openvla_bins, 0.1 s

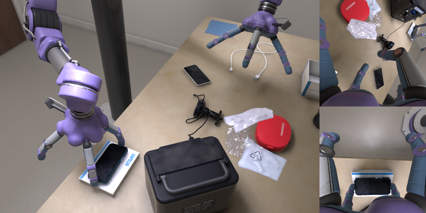R -230 129 845, -17 64 75, 93 -14 34, 195, tips 0 -122 172, 121 0 172, -6 112 175, -115 7 174. L 313 -160 1001, -33 93 17, -30 7 -95, 46, tips 0 33 179, 146 0 157, 0 -33 179, -146 0 157. Camera 736, 0 -71 -70

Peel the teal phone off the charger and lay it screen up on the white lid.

128 128 128 128 128 128 255 128 128 128 128 128 128 129 130 128 127 128 128 128 128 128 128 128 128 59 128 128 128 128 128 128 128 128 128 128 128 128
